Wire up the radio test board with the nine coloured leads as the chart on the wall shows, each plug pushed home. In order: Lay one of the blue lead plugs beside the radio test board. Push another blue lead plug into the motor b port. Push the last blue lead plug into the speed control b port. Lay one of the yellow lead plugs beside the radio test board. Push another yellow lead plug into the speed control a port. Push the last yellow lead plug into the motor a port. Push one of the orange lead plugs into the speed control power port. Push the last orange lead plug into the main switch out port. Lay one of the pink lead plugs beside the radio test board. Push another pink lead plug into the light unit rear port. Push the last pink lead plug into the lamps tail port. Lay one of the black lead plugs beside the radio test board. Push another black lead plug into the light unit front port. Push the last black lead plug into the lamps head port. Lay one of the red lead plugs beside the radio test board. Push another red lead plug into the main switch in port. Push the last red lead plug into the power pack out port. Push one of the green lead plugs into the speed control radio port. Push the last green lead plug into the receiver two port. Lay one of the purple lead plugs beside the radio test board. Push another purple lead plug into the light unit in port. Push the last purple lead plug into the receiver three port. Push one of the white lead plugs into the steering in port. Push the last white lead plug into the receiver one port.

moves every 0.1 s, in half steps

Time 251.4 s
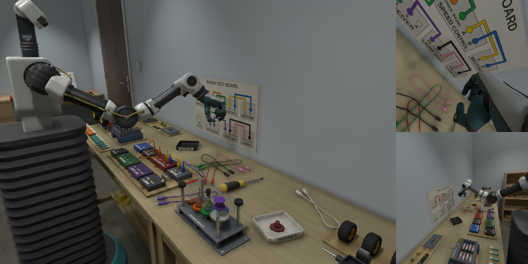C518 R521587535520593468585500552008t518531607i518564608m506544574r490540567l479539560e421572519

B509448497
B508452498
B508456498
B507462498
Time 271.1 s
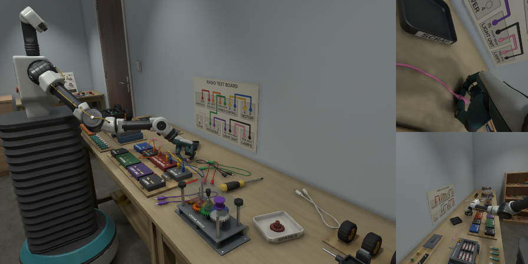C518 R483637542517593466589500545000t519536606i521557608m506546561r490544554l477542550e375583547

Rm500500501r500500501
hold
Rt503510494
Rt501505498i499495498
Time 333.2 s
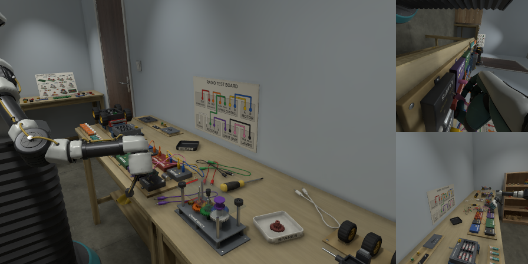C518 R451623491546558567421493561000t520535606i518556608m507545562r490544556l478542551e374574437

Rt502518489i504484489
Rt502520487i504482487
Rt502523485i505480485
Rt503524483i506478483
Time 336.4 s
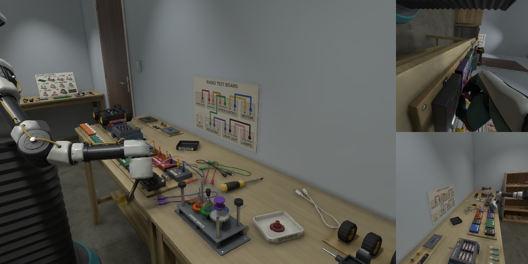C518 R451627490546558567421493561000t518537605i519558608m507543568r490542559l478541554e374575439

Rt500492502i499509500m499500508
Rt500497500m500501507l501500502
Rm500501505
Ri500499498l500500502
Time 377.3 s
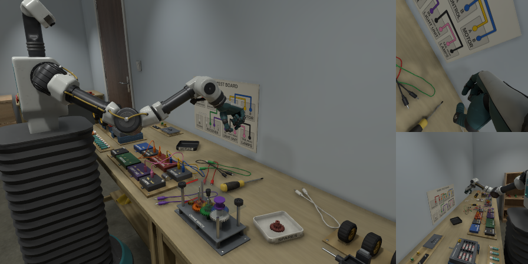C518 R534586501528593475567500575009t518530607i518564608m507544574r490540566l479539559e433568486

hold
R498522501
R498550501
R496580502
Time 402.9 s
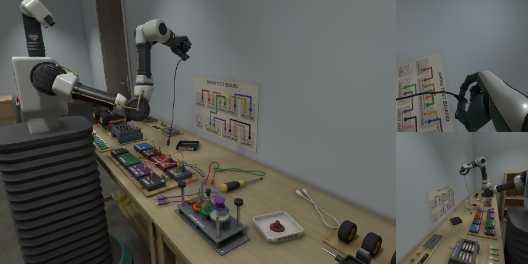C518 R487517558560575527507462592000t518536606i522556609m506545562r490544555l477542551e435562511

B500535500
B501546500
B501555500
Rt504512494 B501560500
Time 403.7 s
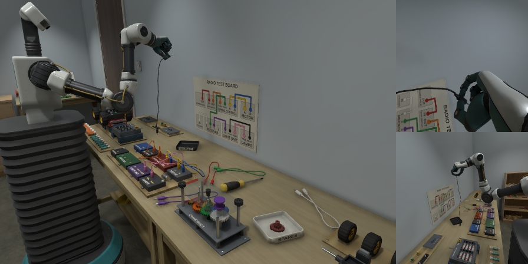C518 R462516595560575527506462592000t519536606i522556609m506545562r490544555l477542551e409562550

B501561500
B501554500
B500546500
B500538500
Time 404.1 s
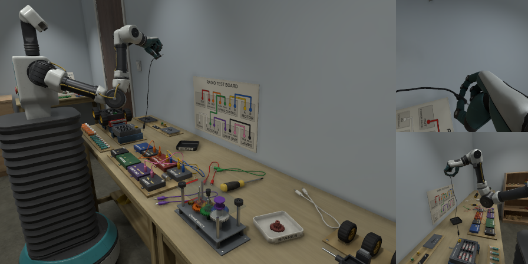C518 R447516618560575526507462592000t520536606i522556609m506545562r490544555l477542551e396562568

B500527500
B500515500
hold
hold
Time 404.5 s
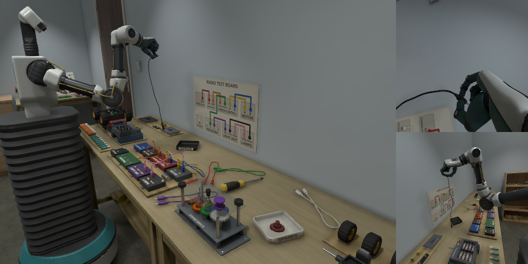C518 R442516624561575526507462592000t520536606i522556609m506545562r490544555l477542551e391562574

hold
hold
hold
hold
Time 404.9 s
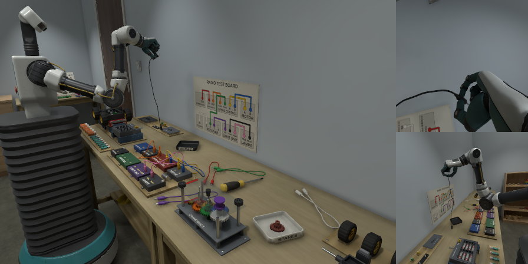C518 R443516623560575527507462592000t520536606i522556609m506545562r490544555l477542551e391562575

hold
hold
hold
hold
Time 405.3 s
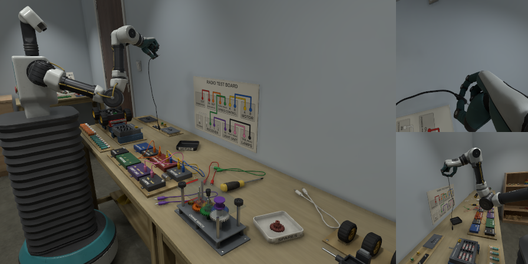C518 R443516623560575527507462592000t520536606i522556609m506545562r490544555l477542551e391562575

hold
hold
hold
hold
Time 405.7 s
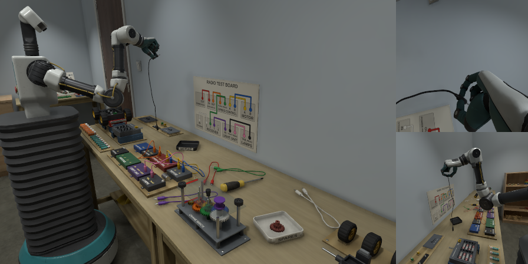C518 R443516623560575527507462592000t520536606i522556609m506545562r490544555l477542551e391562575

hold
hold
hold
R498528496
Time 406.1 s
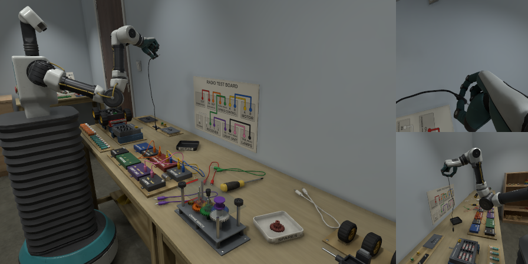C518 R443516623560575527507462592000t520536606i522556609m506545562r490544555l477542551e391562575

R502562490500502500500
R506596484t504514492i500486490
R508612480501504502500t503513493i499487491
R512620470501510506500t503513493i500488492
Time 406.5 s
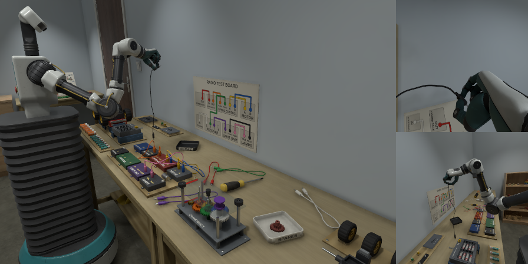C518 R444534620560576526508462592000t522535606i519556608m506545562r490544555l477542551e385574561

R519618460501516511500i502489494
R524614449499524516500
R530610441498530519500i498487492
R533604435496534520500
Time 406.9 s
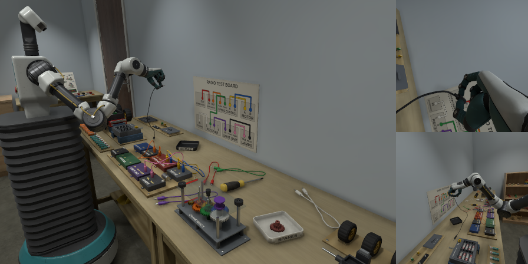C518 R449558610555582517526464590000t521535606i523556608m506545562r490544555l477542551e376582543

R537602429494538520500
R538600426494540520500i501489494
R539598424492542520500
R538590426491540518500t500516491i502488493l501499500
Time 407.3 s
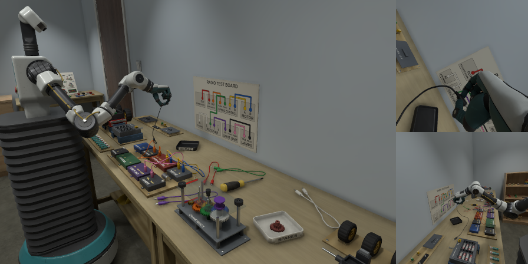C518 R457579595545589500554473580000t523535606i519556608m506545562r490544555l477542551e370585535

R537586429491538518500t500518490i503485491
R537588429490538516500t501520488i503482488
R539592424487540515500t502522485i502479485
R540596421485538516500t502524483i504478484
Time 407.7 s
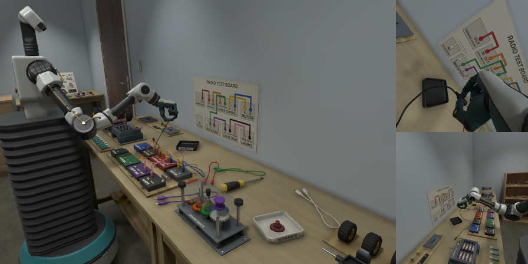C518 R465598579532593483576486564000t522536606i519556608m506545562r490544556l478542551e368588537

R542596420485536514500t501525482
R542598420485530511500
R541596423486526509500i505478484
R533582431491516504500
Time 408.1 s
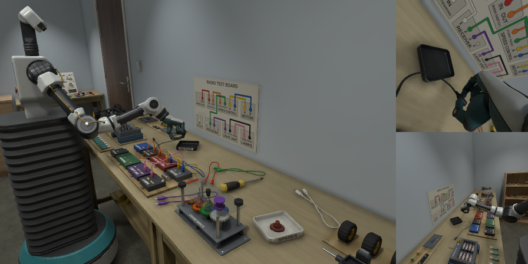C518 R473619562517593469589499546000t523536606i519556608m506545562r490544556l478542551e369589543

R528568442
R525556441
R527550441
R525540446
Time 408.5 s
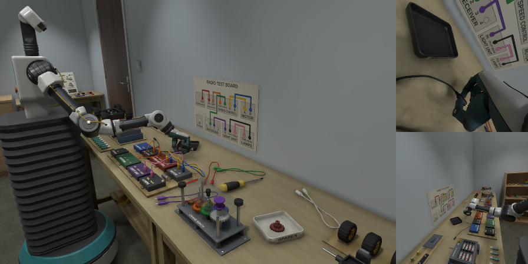C518 R479632549516593467590500544000t523536606i519556608m506545562r490544556l478542551e371587543

R520528457
R510512475
R500500491t499521485i505481486
Rt498517489i503484490m500500499r499500499l500501499
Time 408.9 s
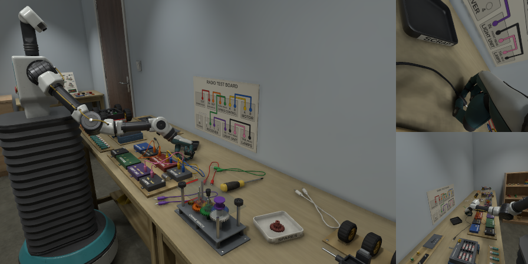C518 R482637544516593467590500544000t523536606i519556608m506545562r490544556l478542551e373585544

Rt497513492i502488493
Rt497512493i502489494
hold
R498496501t501512493i499488492m500500501r500500501l501500501
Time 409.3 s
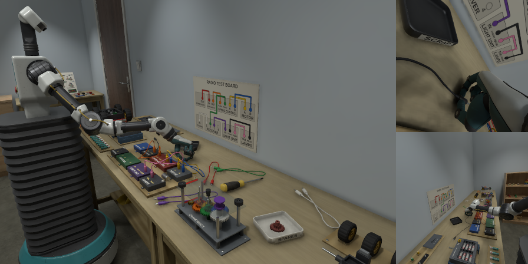C518 R482637544516593466590500544000t518536606i520557609m506545561r489544555l478543550e373585544

hold
hold
R497496499
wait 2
R498494501
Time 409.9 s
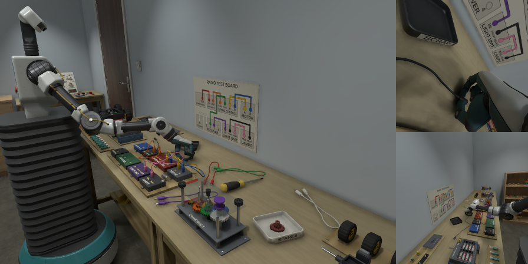C518 R482637543516593467590500544000t518536606i520557609m506545562r490544556l478542551e374585544

hold
hold
Rt503511494i501488493
Rt501505497i500495497
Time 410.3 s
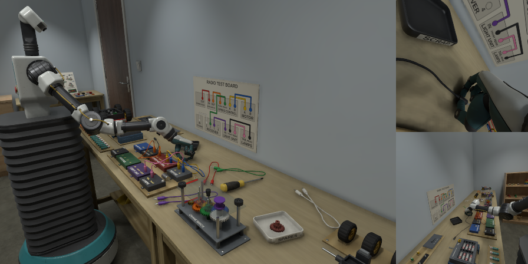C518 R482637543516593466590500544000t519536606i519557609m506545562r490544556l478542551e374585544

Rt500499500i500501500
Rt499498500i500503500
Rt499496500i500504500
Rt499492500i499508499m500499504r500499502l500499501
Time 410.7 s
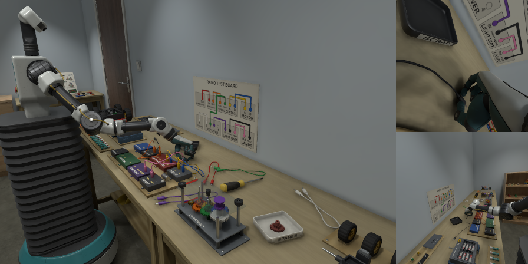C518 R482637543516593466590500544006t518532606i519561609m506545563r490544556l478542551e374585544

Rt500495501m500499506r500498505l501497503
Rt500498500i499503499m500500506r501496505l501498506
Rt500501500m500500506r500499504l500499504
Ri499499500m500499505r500500504
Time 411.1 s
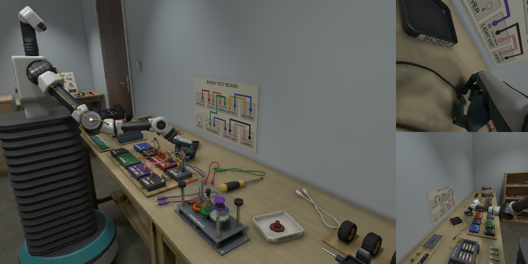C518 R482637543516593466590500544012t518528606i518565608m506544571r490541562l478540556e374585544

Rm500499504r500500504l500500502
Rr500499503
Rr500500502
Rm500500501r500500501l500500501
R496486500t500501499i500498499l501499502
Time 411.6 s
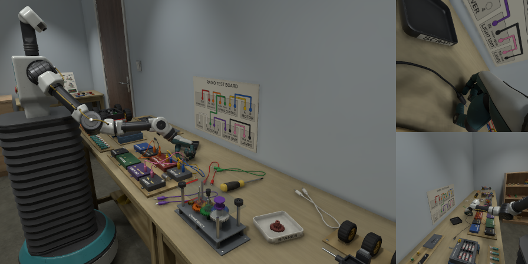C518 R482637543516593466590500544010t518529606i517565608m506543574r490540566l478540558e374585544

R496458500t500504499i501496498m500500499r500500499l501499501
R497424499t500501500i500499500m499500500r500500501l501500501
R498392501t500504499i500497499m500500499r500500499l500500499
R496376502502502499500t500499501i500501501m500500501r500500501l500500501
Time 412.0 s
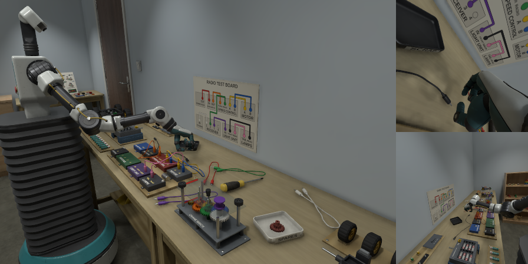C518 R482621543517593466590500544005t518532606i518562607m506543573r490540566l479539559e374583539

R496376502
R494384505503500501500l500500501
R486398518505500502500
R476406534512500503500
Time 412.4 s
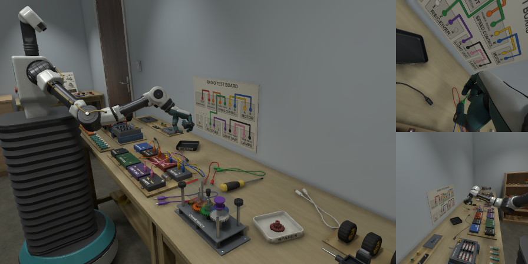C518 R481599546516594469590498543008t518530607i518564608m506543574r490540567l478539560e377577534

R460420555521500503500
R445432575529500504500
R433450592537498507500
R429466603540498510500
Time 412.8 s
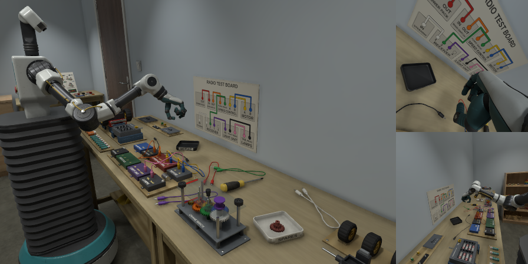C518 R472588559514598486590493543008t518530607i518564608m506543574r490540567l478539560e375574527

R427480606539498512500
R427488608538500515500
R432496603537498518500
R435502600535498519500
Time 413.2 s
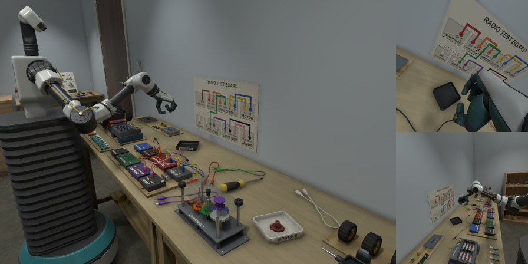C518 R456586583503599515591491541008t518530607i518564608m506543574r490540567l478539560e372576526

R435508600535498521500
R430516604535498523500
R431528606535496523500
R436542597531496523500
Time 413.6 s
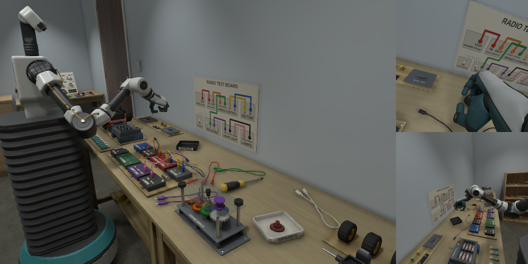C518 R442591605488592537591495541008t518530607i518564608m506543574r490540567l478539560e369585533

R446558581526496521500
R459574562519498517500
R475590536511500510500
R488598517506500504500
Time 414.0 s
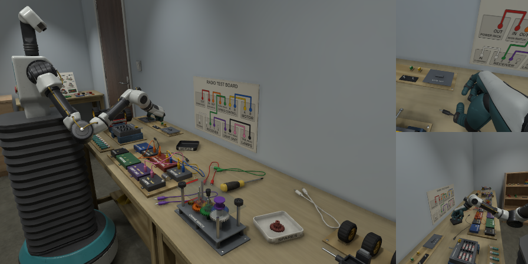C518 R435606616478585547591500542008t518530607i518564608m506543574r490540567l478539560e361595542

R495598504
R498588501500500500500
R497572499497502499500
R496550502
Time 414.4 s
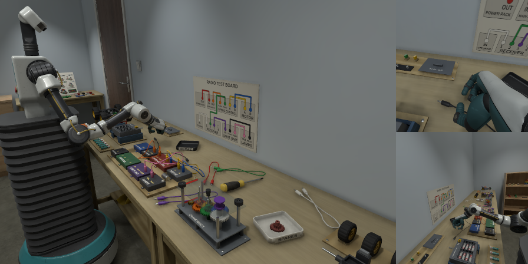C518 R435624616478585547591500542008t518530607i518564608m506543574r490540567l478539560e354600545

R496526502
hold
hold
hold
hold
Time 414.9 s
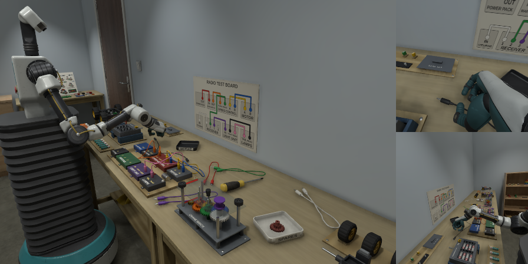C518 R434626616479585547591500542008t518530607i518564608m506543574r490540567l478539560e353601546

R492512520
R486530536
R480540545498500501500
R483536539
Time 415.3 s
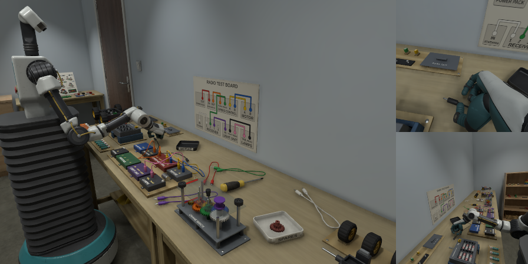C518 R432632623478586547591500542008t518530607i518564608m506543574r490540567l478539560e350604553

R488530526
R494524510
R497514504
R495504504
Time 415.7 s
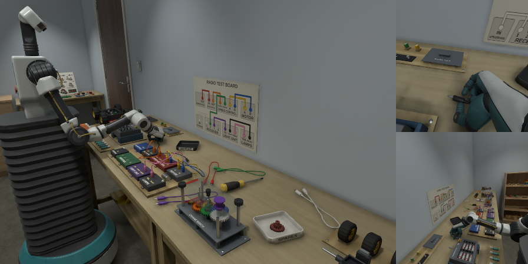C518 R431637625478586546591501542008t518530607i518564608m506543574r490540567l478539560e347606557

R496498506
hold
hold
hold
R498500501t500505500i500495500
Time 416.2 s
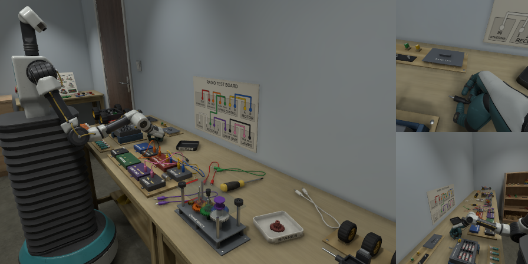C518 R431637626478586546591501542008t518530607i518564608m506543574r490540567l478539560e347606558

R497504499
Ri501495500
Ri501495500
Rt500502498i501495498r500500499l500500499
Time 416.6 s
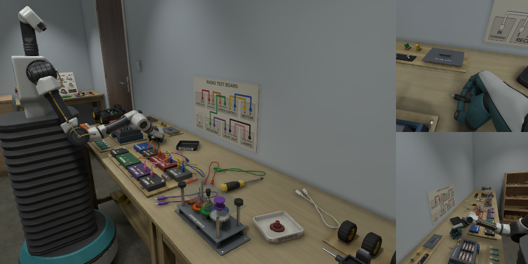C518 R431638626478586547591500542001t518535607i519559608m506543574r490540567l478539560e347606558

Rt501512492i502486491m500500497r500500497l501500498
Rt503522485i505479484l501500497
Rt502519489i502482488m500500497r500500497
Rt501515492i500485491m500500497r500500497l501500497
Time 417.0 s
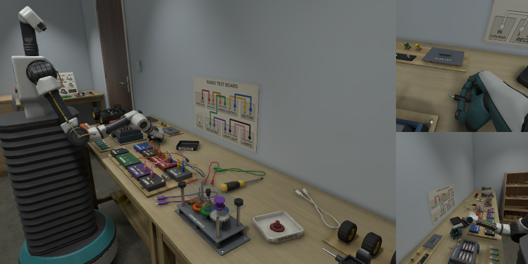C518 R431638626478586546591500542000t518536605i519557607m506543571r490540563l479539557e347606558

Rt501510495i501489494m500500497r500500497
R498496501t502513493i502487492m500500497r500500497l500500498
R498492501t502515491i503485490m500500497r500500497l500500498
R498484501t503518489i504483488m500500497l500501498
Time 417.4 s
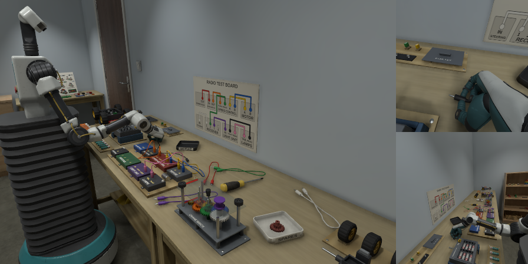C518 R431638625478586546591501542000t517536606i519557608m506543567r490540560l479539554e347606558

R499476503t502514492i502486491m500500497r500501497l500501498
R499464503t502510495i502489494m500500497l500501498
R498460501
R498470501m500501498r499501499l500501499
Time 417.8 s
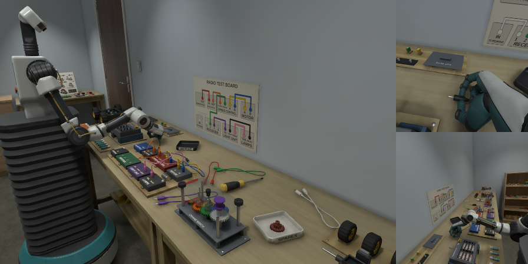C518 R431633626478586546591501541000t517535606i523557608m506543564r490541557l479540552e348605557

hold
hold
Rt503511493m500501500r500502499l500501500
hold
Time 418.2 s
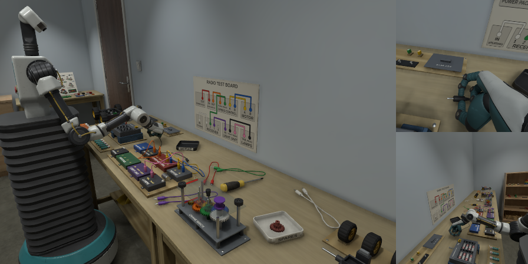C518 R431631626478586546591501542000t516536606i525555607m506545562r490542556l478541551e348605557

hold
hold
hold
R497464499505502497500t505511494i496490494
R496428497513504494500
